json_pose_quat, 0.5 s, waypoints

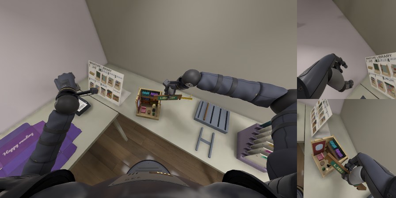R 514 -118 248, -15 8 -99, 95 28 -12, 4, tips 15 36 125, 21 56 126, 4 54 125, -12 51 122, -28 52 109. L 529 398 351, 62 35 -70, -61 -35 -71, 28, tips 14 -18 124, 15 -76 126, 6 -44 74, -10 -40 66, -21 -39 60. Base. Head 0 52. Camera 125 0 723, 61 0 -79, 0 -100 0
{"right": {"position": [0.514, -0.118, 0.248], "rotation": [0.085, -0.600, -0.795, 0.011], "gripper": 0.004, "thumb": [0.015, 0.036, 0.125], "index": [0.021, 0.056, 0.126], "middle": [0.004, 0.054, 0.125], "ring": [-0.012, 0.051, 0.122], "little": [-0.028, 0.052, 0.109]}, "left": {"position": [0.529, 0.398, 0.351], "rotation": [0.333, -0.798, 0.464, -0.193], "gripper": 0.028, "thumb": [0.014, -0.018, 0.124], "index": [0.015, -0.076, 0.126], "middle": [0.006, -0.044, 0.074], "ring": [-0.010, -0.040, 0.066], "little": [-0.021, -0.039, 0.060]}, "base": [0.000, 0.000, 0.000], "head": [0.003, 0.909]}

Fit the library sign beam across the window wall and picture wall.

{"right": {"position": [0.511, -0.012, 0.246], "rotation": [0.112, -0.701, -0.705, -0.002], "gripper": 0.000, "thumb": [0.015, 0.051, 0.120], "index": [0.020, 0.046, 0.122], "middle": [0.004, 0.051, 0.123], "ring": [-0.013, 0.049, 0.121]}, "left": {"position": [0.529, 0.399, 0.350], "gripper": 0.027, "middle": [0.006, -0.044, 0.073]}}
